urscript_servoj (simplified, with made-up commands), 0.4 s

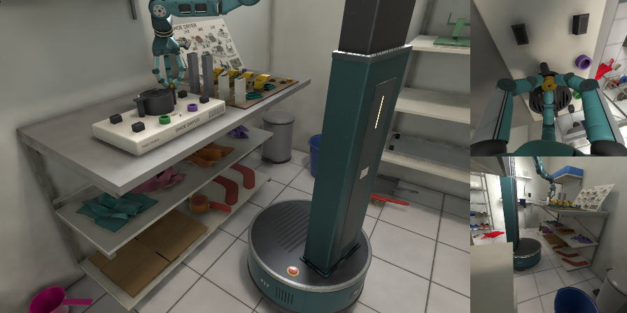R joints -52 32 57 -27 -83 -103, 389 367 927, -20 9 -98, -90 39 21, 21, tips 0 -18 151, 17 10 151, -16 10 151. Torso joints 840. Base. Camera -515 821 1199, 67 -54 -50, -64 -77 -2
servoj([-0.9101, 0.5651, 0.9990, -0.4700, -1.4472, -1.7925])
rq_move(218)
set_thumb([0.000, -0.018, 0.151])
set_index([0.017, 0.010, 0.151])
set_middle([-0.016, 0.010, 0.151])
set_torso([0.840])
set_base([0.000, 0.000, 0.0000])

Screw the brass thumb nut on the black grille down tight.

servoj([-0.9071, 0.6477, 0.8480, -0.3773, -1.8103, -0.8948])
rq_move(244)
set_thumb([0.000, -0.005, 0.145])
set_index([0.000, 0.000, 0.142])
set_middle([-0.002, 0.000, 0.143])
set_base([0.000, 0.000, 0.0003])
